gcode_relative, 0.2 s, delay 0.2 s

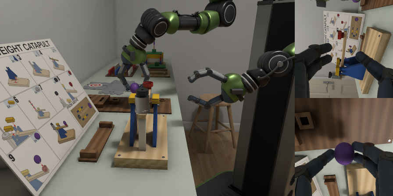R 440 -266 853, 0 0 -100, -76 65 0, 29, tips 0 -24 145, 12 22 146, -12 22 146. L 374 -41 887, 76 -64 -4, -3 2 -100, 42, tips 0 30 145, 12 -29 146, -12 -29 146. Base. Camera 868 399 1069, -56 -77 -31, -81 59 0

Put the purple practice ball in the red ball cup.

T1 G91 G1 X10.1 Y36.3 Z30.0 A0.0 B0.0 C0.0 S14.2
T2 G91 G1 X0.0 Y0.0 Z0.0 A0.0 B0.0 C0.0 S42.0
